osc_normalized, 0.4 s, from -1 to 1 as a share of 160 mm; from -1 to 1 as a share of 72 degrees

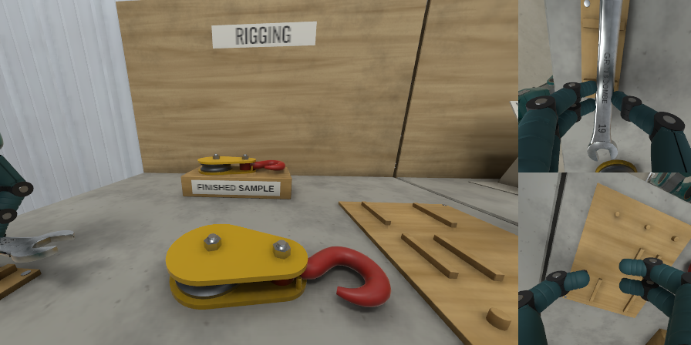R 399 -360 160, -1 0 -100, -41 91 0, 29, tips 0 -24 129, 12 22 130, -12 22 130. L 343 333 60, 0 1 -100, 100 2 0, 14, tips 0 15 145, 12 -15 146, -12 -16 146. Base. Head 4 14. Camera 201 7 175, 97 7 -24, 7 -100 0

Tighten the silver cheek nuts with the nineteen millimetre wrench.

[0.000, 0.000, 0.000, 0.000, 0.000, 0.000, 0.54, 0.000, 0.000, 0.000, 0.000, 0.000, 0.000, 0.000, 0.000, 0.000, 0.137, -0.558, 0.052, 0.023, -0.001, 0.022, 1.00, 0.000, 0.000, 0.000, 0.000, 0.000, 0.000, 0.000, 0.000, 0.000, 0.000, 0.000, 0.000, 0.000, 0.000]
